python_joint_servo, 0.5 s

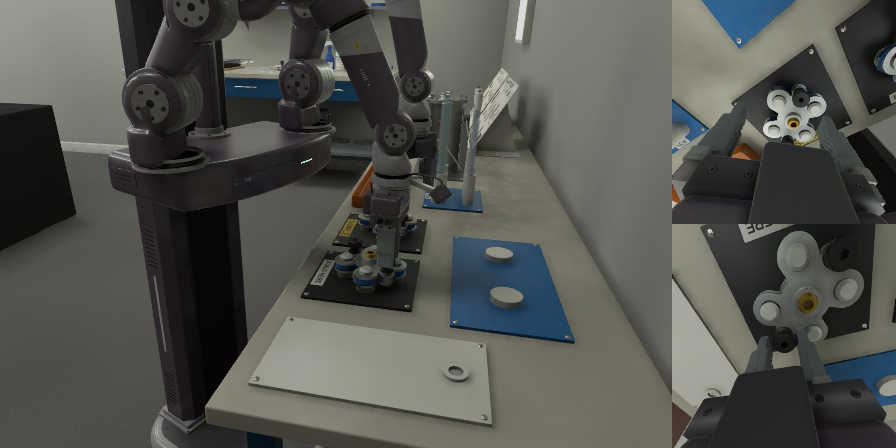R joints -31 30 32 93 0 26 -165, 389 7 70, 0 0 -100, -28 96 0, 35. L joints 16 7 33 126 0 14 -39, 300 259 118, 0 0 -100, -39 -92 0, 94. Torso joints 681. Base. Camera 773 -695 447, -54 76 -37, 81 58 1
right.servo_j([-0.539, 0.516, 0.551, 1.629, -0.008, 0.447, -2.884])
right.gripper.move(0.035)
left.servo_j([0.283, 0.126, 0.570, 2.195, 0.009, 0.252, -0.689])
left.gripper.move(0.094)
torso.move(0.681)
base.move(0.000, 0.000, 0.000)

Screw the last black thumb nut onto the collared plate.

right.servo_j([-0.534, 0.520, 0.554, 1.629, 0.009, 0.439, -2.927])
